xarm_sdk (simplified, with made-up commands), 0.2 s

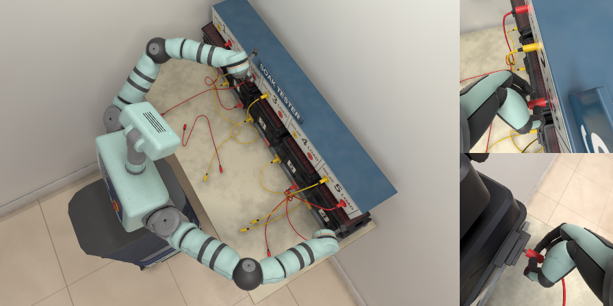R 617 -521 52, 34 53 -78, -6 -81 -58, 2, tips 15 27 89, 16 46 91, 5 38 52. L 663 143 237, 55 -37 -75, 23 -80 56, 1, tips 10 -29 90, 16 -46 92, 5 -38 52. Base. Camera 207 -456 1265, 20 32 -93, 87 -49 2
right.set_servo_cartesian([617.0, -521.0, 51.6, -143.4, -14.4, -14.4])
right.set_gripper_position(21)
right.move_thumb(14.9, 27.4, 89.4)
right.move_index(15.7, 46.0, 91.0)
right.move_middle(5.5, 38.0, 52.4)
left.set_servo_cartesian([663.3, 142.7, 237.3, 143.1, -21.0, 30.8])
left.set_gripper_position(7)
left.move_thumb(10.0, -29.1, 90.4)
left.move_index(15.6, -46.5, 92.0)
left.move_middle(5.4, -38.3, 52.5)
base.move(0.0, 0.0, 0.0)

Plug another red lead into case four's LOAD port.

right.set_servo_cartesian([618.7, -520.4, 51.4, -143.5, -14.3, -14.3])
right.set_gripper_position(0)
right.move_thumb(18.9, 48.5, 76.9)
right.move_index(20.7, 25.9, 74.5)
right.move_middle(5.5, 38.0, 52.6)
left.set_servo_cartesian([668.7, 142.7, 239.6, 141.7, -23.9, 26.7])
left.set_gripper_position(0)
left.move_thumb(18.3, -54.6, 72.7)
left.move_index(21.7, -23.3, 72.0)
left.move_middle(5.4, -38.2, 52.6)
base.move(0.1, 0.0, 0.0)
